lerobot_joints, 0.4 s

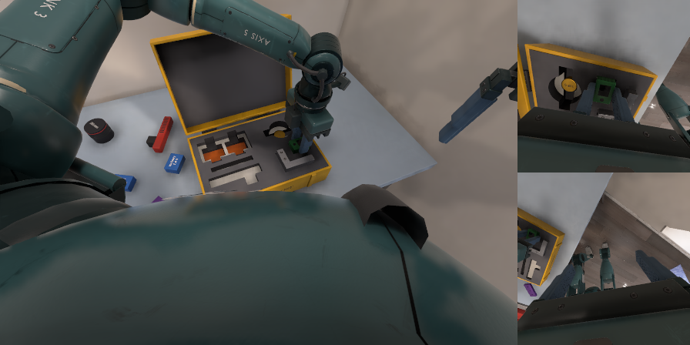R joints 112 50 -92 118 -70 97 -111, 374 -183 273, 0 0 -100, 0 -100 0, 110. L joints 98 23 -114 99 -85 69 28, 441 74 77, -1 0 -100, -70 -71 0, 31. Torso joints 434. Base. Head 24 59. Camera 91 28 496, 47 21 -86, 41 -91 0
{"right_j1.pos": 112.3, "right_j2.pos": 50.0, "right_j3.pos": -91.9, "right_j4.pos": 117.9, "right_j5.pos": -70.2, "right_j6.pos": 96.6, "right_j7.pos": -111.1, "right_grip.pos": 100, "left_j1.pos": 98.5, "left_j2.pos": 23.2, "left_j3.pos": -114.3, "left_j4.pos": 98.5, "left_j5.pos": -84.5, "left_j6.pos": 68.6, "left_j7.pos": 28.0, "left_grip.pos": 28, "t1.pos": 434.0, "forward.pos": 0.0, "left.pos": 0.0, "turn_left.pos": 0.0, "pan.pos": 24.1, "tilt.pos": 59.0}

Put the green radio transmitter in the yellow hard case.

{"right_j1.pos": 112.3, "right_j2.pos": 50.0, "right_j3.pos": -91.9, "right_j4.pos": 117.9, "right_j5.pos": -70.2, "right_j6.pos": 96.6, "right_j7.pos": -111.1, "right_grip.pos": 100, "left_j1.pos": 98.5, "left_j2.pos": 23.2, "left_j3.pos": -114.3, "left_j4.pos": 98.6, "left_j5.pos": -84.6, "left_j6.pos": 68.6, "left_j7.pos": 28.1, "left_grip.pos": 42, "t1.pos": 434.0, "forward.pos": 0.0, "left.pos": 0.0, "turn_left.pos": 0.0, "pan.pos": 24.0, "tilt.pos": 58.9}
